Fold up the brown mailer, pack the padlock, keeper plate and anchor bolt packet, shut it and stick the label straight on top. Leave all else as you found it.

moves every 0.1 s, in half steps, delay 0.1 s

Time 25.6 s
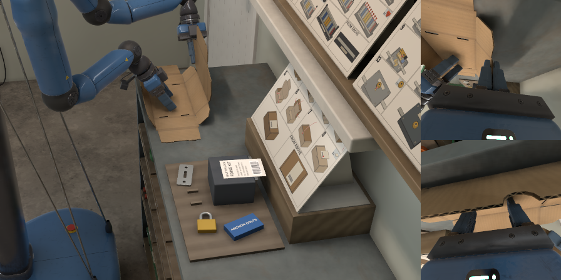C536 R473780685554583511480500598066e402727609 L491763724517582445597495523007e411716721

L436488484
L436502484498502506500
L442516484497502509500
L450526485496502511500
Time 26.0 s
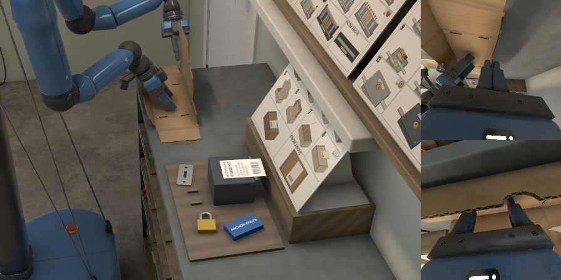C536 R473780685554583511480500598066e402727609 L478760721519582446597493523007e398722716

L458534487496502511500
L468534489497502509500
L482522491
L496510494
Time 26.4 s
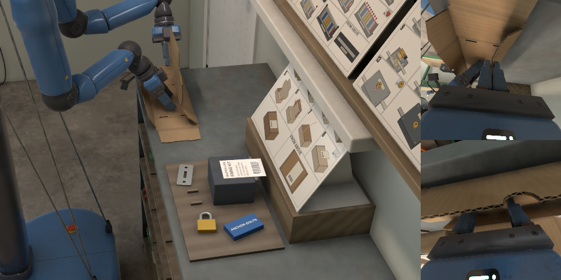C536 R473780685554583511480500598066e402727609 L470765720516582445597497524007e392725713

L513494498
L533480503499504502500
L547476506
L550480507500500500540
